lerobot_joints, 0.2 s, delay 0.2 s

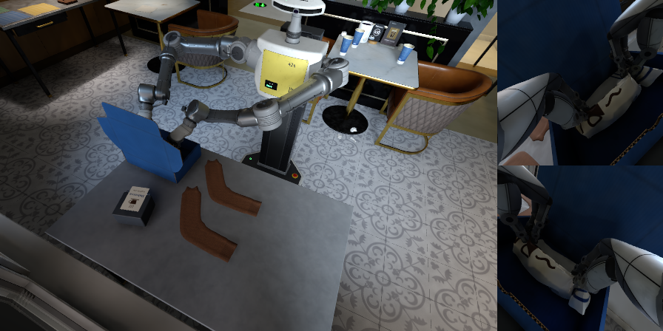R joints 5 85 -26 111 69 -26 19, 567 -499 87, 13 15 -98, 96 25 16, 0, tips 18 46 133, 27 57 137, 6 59 133, -11 52 132. L joints 87 -9 -97 73 35 -67 110, 565 -353 87, 13 -14 -98, -96 23 -16, 0, tips 17 -42 134, 27 -54 136, 6 -58 135, -11 -51 131. Torso joints 708. Base. Camera 1178 272 947, -61 -23 -76, -42 90 6
{"right_j1.pos": 4.8, "right_j2.pos": 84.9, "right_j3.pos": -26.0, "right_j4.pos": 111.0, "right_j5.pos": 69.2, "right_j6.pos": -25.7, "right_j7.pos": 18.6, "right_grip.pos": 0, "right_thumb_x.pos": 17.9, "right_thumb_y.pos": 46.0, "right_thumb_z.pos": 133.3, "right_index_x.pos": 27.4, "right_index_y.pos": 57.4, "right_index_z.pos": 136.7, "right_middle_x.pos": 6.0, "right_middle_y.pos": 59.1, "right_middle_z.pos": 132.7, "right_ring_x.pos": -11.1, "right_ring_y.pos": 51.9, "right_ring_z.pos": 131.7, "left_j1.pos": 87.3, "left_j2.pos": -9.3, "left_j3.pos": -97.4, "left_j4.pos": 72.7, "left_j5.pos": 35.2, "left_j6.pos": -67.2, "left_j7.pos": 109.8, "left_grip.pos": 0, "left_thumb_x.pos": 17.1, "left_thumb_y.pos": -41.7, "left_thumb_z.pos": 134.2, "left_index_x.pos": 27.2, "left_index_y.pos": -54.2, "left_index_z.pos": 135.7, "left_middle_x.pos": 5.8, "left_middle_y.pos": -57.9, "left_middle_z.pos": 134.8, "left_ring_x.pos": -11.1, "left_ring_y.pos": -51.5, "left_ring_z.pos": 131.1, "t1.pos": 707.5, "forward.pos": 0.0, "left.pos": 0.0, "turn_left.pos": 0.0}

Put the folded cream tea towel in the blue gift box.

{"right_j1.pos": 5.0, "right_j2.pos": 84.2, "right_j3.pos": -29.1, "right_j4.pos": 111.2, "right_j5.pos": 68.3, "right_j6.pos": -30.3, "right_j7.pos": 19.0, "right_grip.pos": 0, "right_thumb_x.pos": 20.4, "right_thumb_y.pos": 70.6, "right_thumb_z.pos": 121.5, "right_index_x.pos": 19.8, "right_index_y.pos": 35.1, "right_index_z.pos": 126.6, "right_middle_x.pos": 5.9, "right_middle_y.pos": 57.7, "right_middle_z.pos": 132.0, "right_ring_x.pos": -11.1, "right_ring_y.pos": 52.3, "right_ring_z.pos": 131.7, "left_j1.pos": 84.9, "left_j2.pos": -11.3, "left_j3.pos": -97.6, "left_j4.pos": 71.0, "left_j5.pos": 40.5, "left_j6.pos": -66.1, "left_j7.pos": 107.5, "left_grip.pos": 0, "left_thumb_x.pos": 20.0, "left_thumb_y.pos": -69.3, "left_thumb_z.pos": 121.8, "left_index_x.pos": 20.3, "left_index_y.pos": -36.2, "left_index_z.pos": 127.6, "left_middle_x.pos": 5.9, "left_middle_y.pos": -51.6, "left_middle_z.pos": 131.4, "left_ring_x.pos": -11.1, "left_ring_y.pos": -51.8, "left_ring_z.pos": 131.0, "t1.pos": 708.1, "forward.pos": 0.0, "left.pos": 0.0, "turn_left.pos": 0.0}
